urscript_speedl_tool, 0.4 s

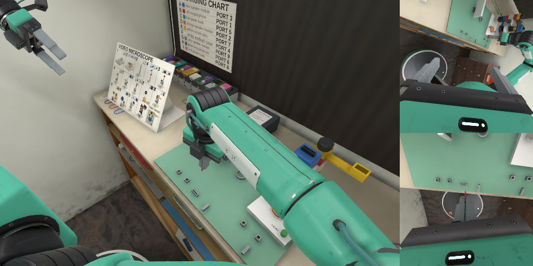R -1 469 380, -6 99 9, 80 10 -59, 1. L -385 245 552, 62 76 -22, 56 -62 -54, 110. Camera 651, -2 68 73, 100 3 0

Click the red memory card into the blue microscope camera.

speedl(in_tool([0.044, 0.098, -0.104, 0.14, 0.01, 1.50]), a=5) # right
rq_move(255) # right
speedl(in_tool([0.000, 0.000, 0.000, 0.00, 0.00, 0.00]), a=5) # left
rq_move(0) # left
